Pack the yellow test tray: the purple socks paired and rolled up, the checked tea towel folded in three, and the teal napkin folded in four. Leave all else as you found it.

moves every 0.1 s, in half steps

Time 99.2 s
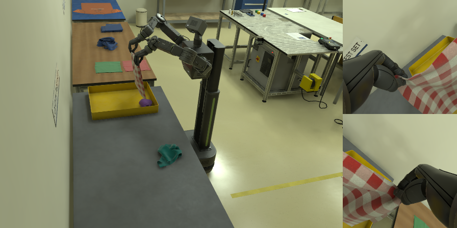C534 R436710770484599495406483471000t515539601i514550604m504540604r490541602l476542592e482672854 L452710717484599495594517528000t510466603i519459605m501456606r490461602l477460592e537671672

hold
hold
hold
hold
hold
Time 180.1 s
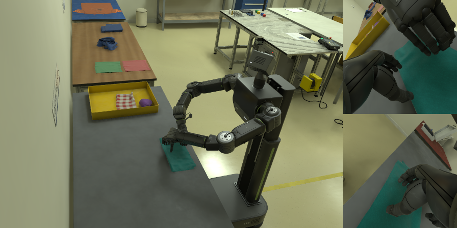C534 R538791604501600499527499404056t512505604i518574605m503573605r489574602l477576591e555745695 L515791590500600501528501404056t512495604i518427605m503426605r489426602l478426592e587735540

R515514459 L507514512
L505506507
hold
R504500498
hold
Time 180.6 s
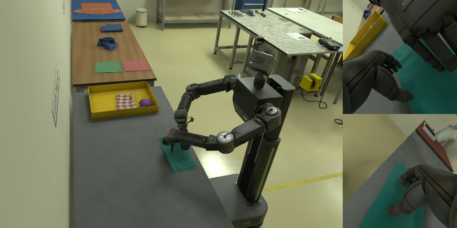C534 R540793599500600499528499404056t512505604i518574605m503573605r489574602l477576591e554745691 L515793592500600500527500404056t512495604i518427605m503426605r489426602l478426592e587736541

hold
R502504499 L503506501
R500516500 L503516501
R500530500500502500500 L503530501
R500544500 L503544501503500501500
R501548502 L503550501
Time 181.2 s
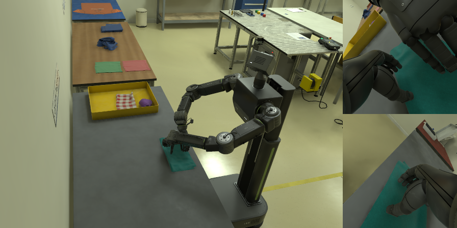C534 R540797598501600499527499404056t512505604i518574605m503573605r489574602l477576591e555747690 L515797592500600501527501404056t512495604i518427605m503426605r489426602l478426592e587738542

R501546502 L503548501
R503536501 L502536499
R502526499 L503526501
R502518499 L503516501
R502512499 L504514498
